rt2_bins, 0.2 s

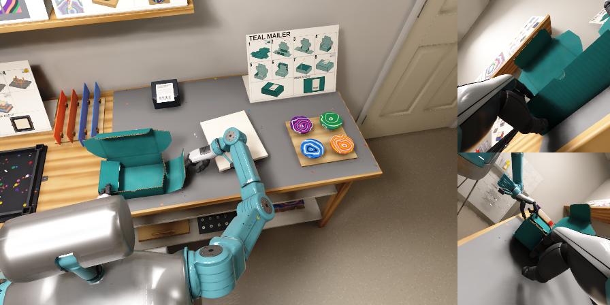R 556 -211 840, 0 34 -94, 1 94 34, 14, tips 15 27 124, 16 68 125, 6 43 74. L 492 96 847, 78 4 -62, -62 -3 -78, 29, tips 16 -17 124, 15 -79 125, 6 -44 72. Base. Camera -116 -246 1887, 57 -9 -82, -16 -99 0

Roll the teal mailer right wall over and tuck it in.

0 127 139 132 127 129 128 206 128 128 128 128 128 128 128 128 128 128 128 128 128 128 128 217 128 128 128 128 129 128 128 128 128 128 128 128
